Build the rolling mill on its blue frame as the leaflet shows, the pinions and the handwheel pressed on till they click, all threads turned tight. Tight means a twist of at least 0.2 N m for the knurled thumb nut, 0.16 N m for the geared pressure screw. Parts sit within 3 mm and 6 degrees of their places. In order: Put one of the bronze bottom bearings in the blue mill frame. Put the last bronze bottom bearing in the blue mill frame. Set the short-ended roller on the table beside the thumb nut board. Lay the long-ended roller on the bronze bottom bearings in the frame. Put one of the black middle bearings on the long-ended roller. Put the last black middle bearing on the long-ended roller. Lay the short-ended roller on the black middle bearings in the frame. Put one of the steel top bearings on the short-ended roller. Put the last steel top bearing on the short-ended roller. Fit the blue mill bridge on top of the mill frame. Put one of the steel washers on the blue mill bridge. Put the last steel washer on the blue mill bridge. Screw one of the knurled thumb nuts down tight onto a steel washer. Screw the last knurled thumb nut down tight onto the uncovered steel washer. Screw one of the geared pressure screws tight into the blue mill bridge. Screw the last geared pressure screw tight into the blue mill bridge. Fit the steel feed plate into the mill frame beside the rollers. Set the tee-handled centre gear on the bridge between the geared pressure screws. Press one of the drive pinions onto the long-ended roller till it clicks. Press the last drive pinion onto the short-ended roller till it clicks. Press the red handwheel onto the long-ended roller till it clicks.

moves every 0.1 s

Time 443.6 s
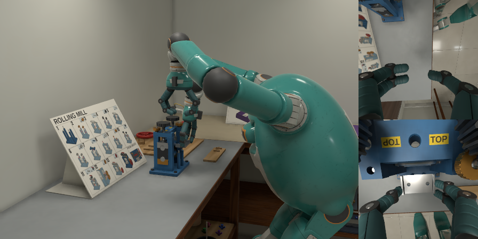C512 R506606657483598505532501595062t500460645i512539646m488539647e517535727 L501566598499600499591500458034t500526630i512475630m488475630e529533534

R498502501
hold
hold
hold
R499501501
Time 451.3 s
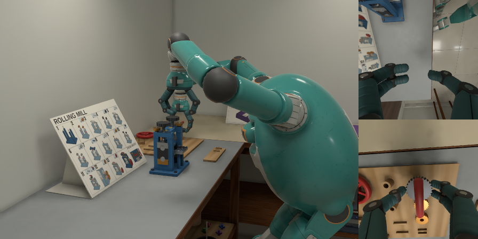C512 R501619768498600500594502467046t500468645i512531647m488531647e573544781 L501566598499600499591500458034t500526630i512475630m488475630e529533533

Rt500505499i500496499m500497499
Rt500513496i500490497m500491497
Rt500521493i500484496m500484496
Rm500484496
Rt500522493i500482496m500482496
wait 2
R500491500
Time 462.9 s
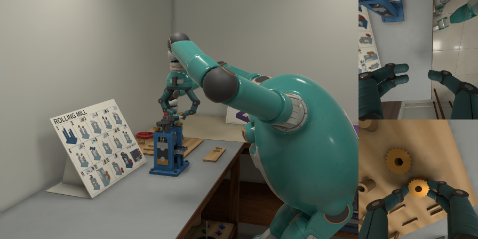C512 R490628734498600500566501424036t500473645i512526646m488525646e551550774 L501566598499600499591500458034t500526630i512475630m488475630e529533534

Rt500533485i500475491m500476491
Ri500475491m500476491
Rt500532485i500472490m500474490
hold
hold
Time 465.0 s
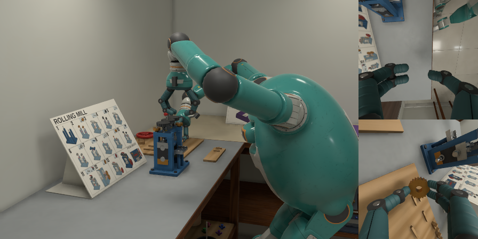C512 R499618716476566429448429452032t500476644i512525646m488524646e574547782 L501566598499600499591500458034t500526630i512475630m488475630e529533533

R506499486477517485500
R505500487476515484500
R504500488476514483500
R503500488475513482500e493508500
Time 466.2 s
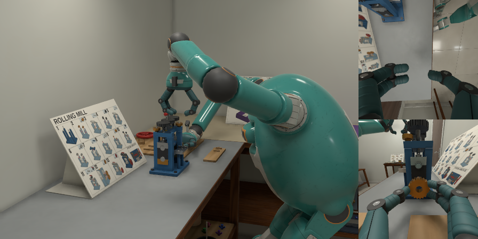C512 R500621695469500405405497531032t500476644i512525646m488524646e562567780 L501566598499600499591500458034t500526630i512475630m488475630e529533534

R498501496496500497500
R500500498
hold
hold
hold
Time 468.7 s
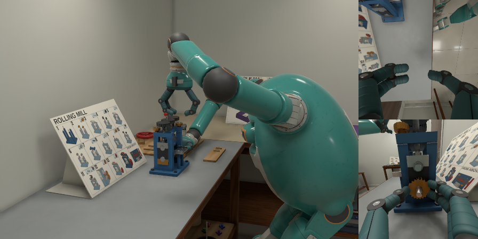C512 R496621684468498405405499532032t500476644i512525646m488524646e556573777 L501566598499600499591500458034t500526630i512475630m488475630e529533534

Rt500531486i500472489
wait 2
R499500496
R498500493
R497499490
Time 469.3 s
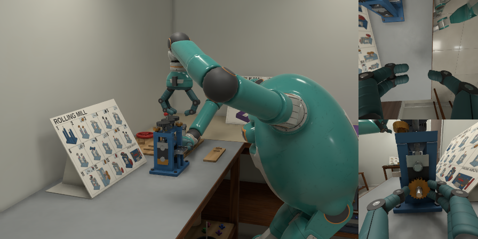C512 R496621683467498405405499533032t500476644i512525646m488524646e556574777 L501566598499600499591500458034t500526630i512475630m488475630e529533534

R496499488e492502496
R496499487t500532485i500474491e491503495
R496499485
hold
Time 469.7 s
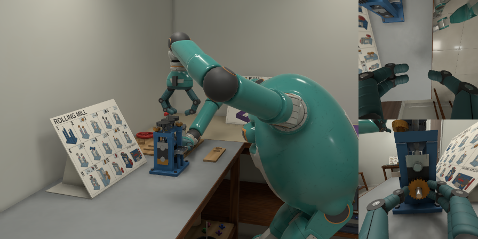C512 R496621683467498406406499533032t500475644i512525645m488523645e555573777 L501566599499600499591500457034t500526630i512475630m488475630e529533534

R496499487
R498499492
R499499496
R499499496
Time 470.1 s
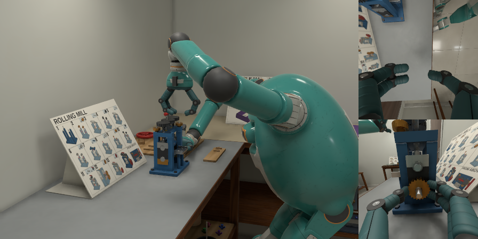C512 R496621683467498406406499533032t500475644i512525646m488523645e555573777 L501566598499600499591500458034t500526630i512475630m488475630e529533533

R499499495
hold
hold
R500499498
R501499500t500525490i500480494m500481494
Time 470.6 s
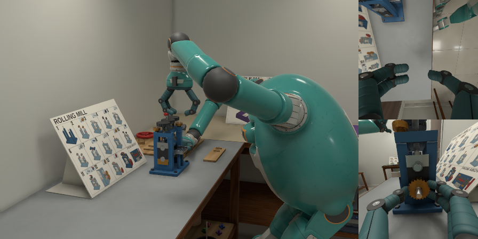C512 R496621683467498406406499533032t500475644i512525646m488524645e555573777 L501566598499600499591500458034t500526630i512475630m488475630e529533533

Rt500509497i500493498m500493498
Rt500499500i500501500m500501500
Rt500498500i500502500m500502500
Rt500497500i500503500m500502500
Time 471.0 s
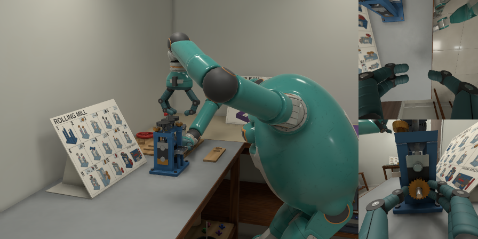C512 R496621683468498405405499532036t500473645i512527646m488526645e555573777 L501566598499600499591500458034t500526630i512475630m488475630e529533533

R500500500t500496500i500503500m500503500
Ri500503500
Rt500498500i500502500m500502500
hold
Rt500498500i500501500m500502500
Rt500498501m500502501
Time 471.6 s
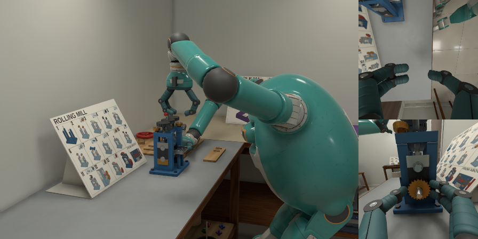C512 R496621683468498405405499532044t500469644i512530646m488529646e555573777 L501566598499600499591500458034t500526630i512475630m488475630e529533534

R502500505t500498501i500502501m500502501
R505500515
R510500527i500501500m500501500
R514500539
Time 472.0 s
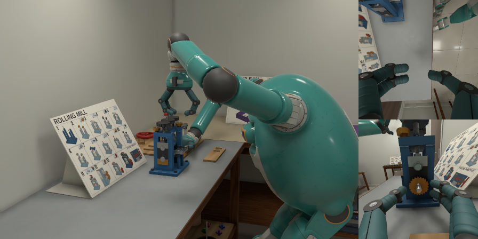C512 R498621689468498405405499532047t500467645i512532647m488531646e559571779 L501566598499600499591500458034t500526630i512475630m488475630e529533534

R516500547
R517500550
R517500548501499501500
R515500544505500504500
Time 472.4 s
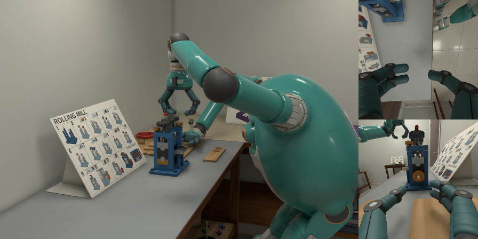C512 R505621711468499405405498532047t500467645i512532646m488532646e568564783 L501566598499600499591500458034t500526630i512475630m488475630e529533533

R511499535512499508500
R506498526520498514500
R501498518524497516500t500497500i500503500m500503500
R499498513524496515500
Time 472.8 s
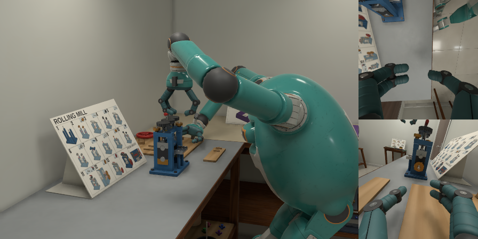C512 R509621723468515406407477528048t500467645i512532646m488532646e576554784 L501566598499600499591500458034t500526630i512475630m488475630e529533534

R497498510524494515500
R497498509525492516500
R495498509526490516500
R494498511527488515500
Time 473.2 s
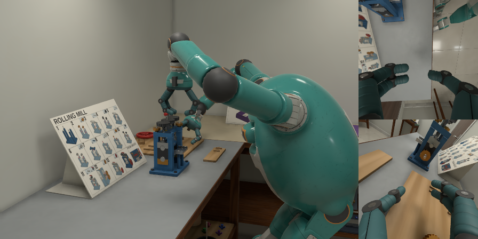C512 R507620728471545415416446500053t500465645i512534646m488534646e581547783 L501566598499600499591500458034t500526630i512475630m488475630e529533534

R493498512527486514500
R493498513526484514500
R493499513525483513500
R493499513525482511500
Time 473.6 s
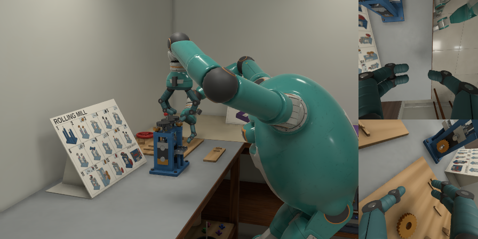C512 R504620734477570432434437458053t500465645i512534646m488535646e582544783 L501566598499600499591500458034t500526630i512475630m488475630e529533534

R492498513525480509500
R493498513525479508500
R493499513524478507500
R493499512524476505500
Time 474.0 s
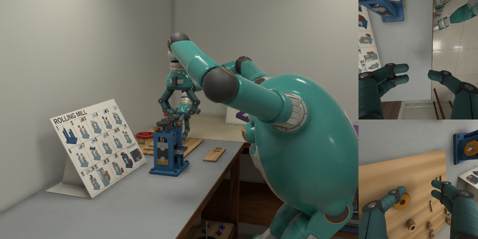C512 R501620740484588455461453421053t500465645i512534646m488535646e579545782 L501566598499600499591500458034t500526630i512475630m488475630e529533534

R492499512523476503500
R491499513522475501500e478505497
R492499512521475499500e475503495
R493499511519476498500
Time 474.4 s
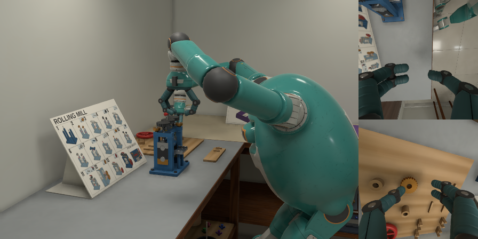C512 R497619746493598483497483402053t500465645i512534646m488535646e569547781 L501566598499600499591500458034t500526630i512475630m488475630e529533534

R495500509516481497500
R496499507511486498500
R498500504506492498500
R499500501
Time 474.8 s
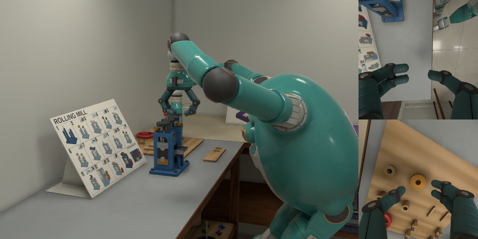C512 R496619749499600499519500402053t500465645i512534646m488535646e563548779 L501566598499600499591500458034t500526630i512475630m488475630e529533534

hold
hold
hold
R500506500
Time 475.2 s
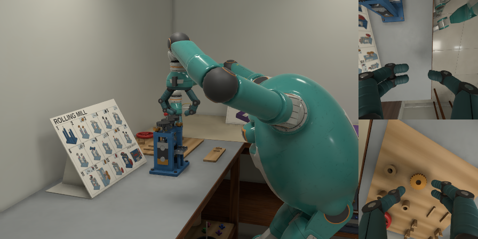C512 R495619749499600500519500402053t500465645i512534646m488535646e563548779 L501566598499600499591500458034t500526630i512475630m488475630e529533534

R500513500500500501500
R500517500
R500517500
R500514500
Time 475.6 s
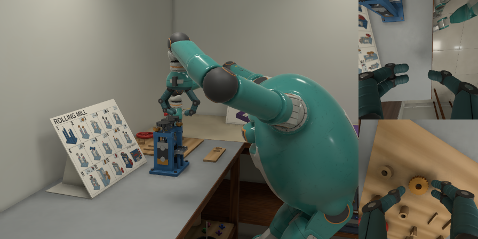C512 R495626749498600500519500402053t500465645i512534646m488535646e562550779 L501566598499600499591500458034t500526630i512475630m488475630e529533533

R500511500
hold
R500501500
Rt500504500i500496500m500496500
Rt500512500i500488500m500488500
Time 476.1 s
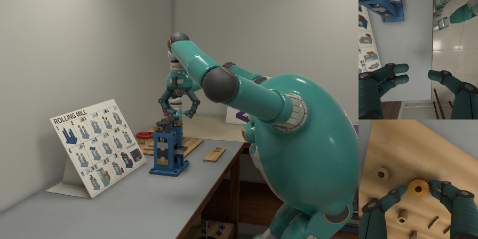C512 R495628749498600500519500402052t500465645i512534646m488534646e562551779 L501566598499600499591500458034t500526630i512475630m488475630e529533533

hold
Rt500508500i500493500m500493500
Rt500508498i500495499m500495499
Rt500521491i500485495m500486495
